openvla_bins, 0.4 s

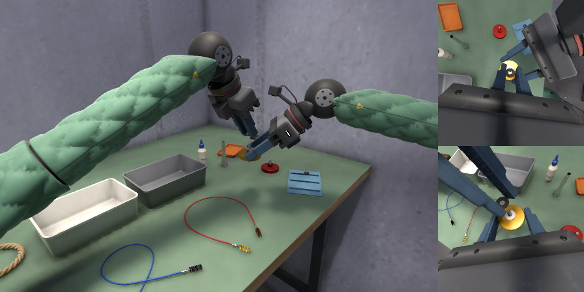R 82 12 678, -74 56 38, 20 -36 91, 55. L 71 -38 658, 43 67 61, 63 26 -73, 19. Camera 387, -4 -93 -36

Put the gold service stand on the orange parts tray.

129 128 128 128 128 128 105 131 136 133 128 128 128 39
